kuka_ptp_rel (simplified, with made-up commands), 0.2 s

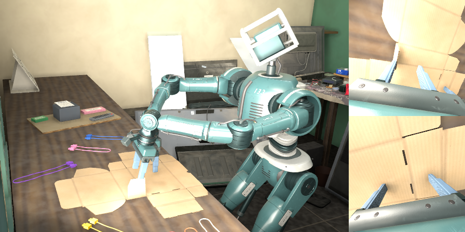R joints 90 25 -105 81 93 -76 54, 518 -112 815, 0 0 -100, 2 -100 0, 110. L joints 84 14 -79 52 -99 82 -142, 634 83 893, 16 -16 -97, 0 -99 16, 55. Torso joints 324. Base. Camera 1025 1262 1516, -39 -87 -31, -92 40 3

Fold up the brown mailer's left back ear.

R: PTP_REL {A1 0.05, A2 0.01, A3 0.00, A4 0.12, A5 -0.03, A6 -0.02, A7 0.10}
L: PTP_REL {A1 -1.98, A2 -1.57, A3 1.47, A4 -0.96, A5 1.14, A6 -3.47, A7 0.33}
L: GRIP(55.5)
